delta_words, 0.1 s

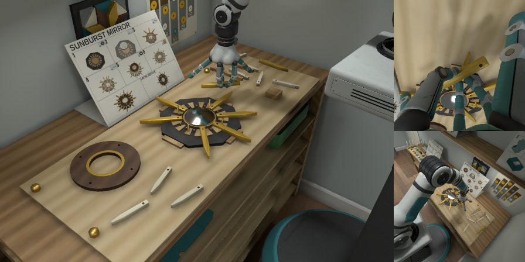R 100 649 1115, 0 100 0, 20 0 -98, 19, tips 0 -15 149, 113 -36 129, 11 16 149, -11 16 149, -113 -37 129. Base. Camera 743, 0 62 78, 100 -1 0

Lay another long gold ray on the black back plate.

R left 28 up 1 near 43 ccw 7 close 15t500503498i500499500m500498498r501497499l500500500 B500500500
